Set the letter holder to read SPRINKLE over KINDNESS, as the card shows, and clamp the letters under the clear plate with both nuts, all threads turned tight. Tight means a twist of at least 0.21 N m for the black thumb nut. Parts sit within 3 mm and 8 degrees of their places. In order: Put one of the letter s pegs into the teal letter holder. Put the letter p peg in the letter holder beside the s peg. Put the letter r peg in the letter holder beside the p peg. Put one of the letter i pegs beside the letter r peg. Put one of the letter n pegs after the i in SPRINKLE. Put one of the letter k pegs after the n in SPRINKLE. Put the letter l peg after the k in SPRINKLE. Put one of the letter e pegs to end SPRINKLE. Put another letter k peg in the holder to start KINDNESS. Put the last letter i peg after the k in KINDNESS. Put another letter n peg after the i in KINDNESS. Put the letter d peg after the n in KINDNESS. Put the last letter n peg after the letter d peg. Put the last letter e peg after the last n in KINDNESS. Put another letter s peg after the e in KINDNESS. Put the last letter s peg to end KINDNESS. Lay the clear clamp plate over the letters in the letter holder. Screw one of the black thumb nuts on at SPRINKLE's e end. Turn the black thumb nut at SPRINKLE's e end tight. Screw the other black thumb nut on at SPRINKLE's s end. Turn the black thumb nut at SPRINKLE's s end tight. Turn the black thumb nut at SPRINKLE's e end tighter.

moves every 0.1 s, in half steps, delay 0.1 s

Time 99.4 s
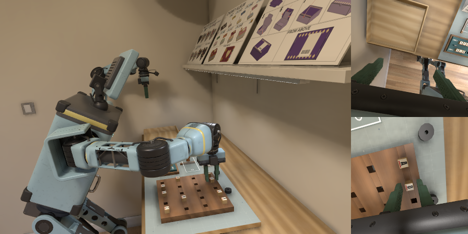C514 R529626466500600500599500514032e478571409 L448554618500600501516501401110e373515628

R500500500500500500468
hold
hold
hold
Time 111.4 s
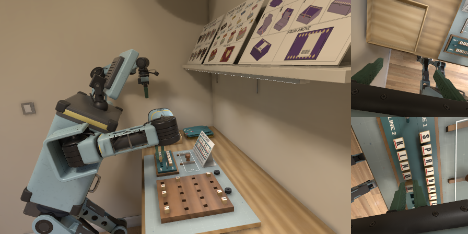C514 R471624526500600500599500514016e486563451 L448554618500600501516501401110e373515628

R500516500
R500506500
hold
R498498500
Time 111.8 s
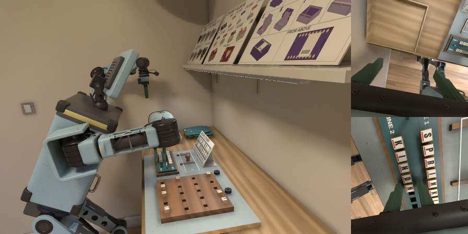C514 R471627526500600500599500514032e486565451 L448554618500600501516501401110e373515628

R500488500
R500474500
R500460500
R503452496
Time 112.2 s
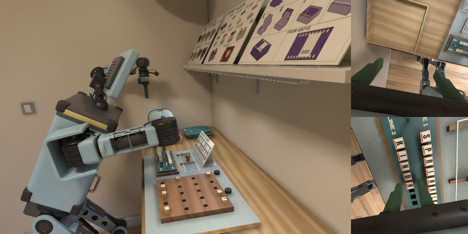C514 R471621526500600500599500514032e486562451 L448554618500600501516501401110e373515628

R518458479e496472477
R533472457
R549486435
R558496418
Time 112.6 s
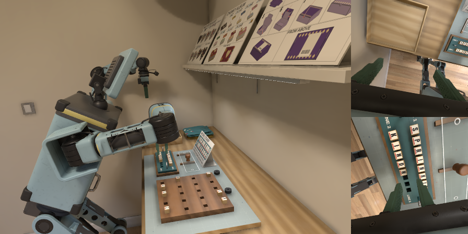C514 R478615517500600500599500514032e485559441 L448554618500600501516501401110e373514629

R565498413
R565498413e483506414
R563500413498502500500e480504422
R563500413e478506425
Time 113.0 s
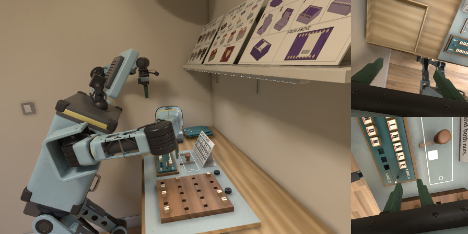C514 R491614498500600500599500514032e482561422 L448554618500600501516501401110e373515628

R565500413e475510429
R567500413e474510435
R565500413e474506445
R565498413
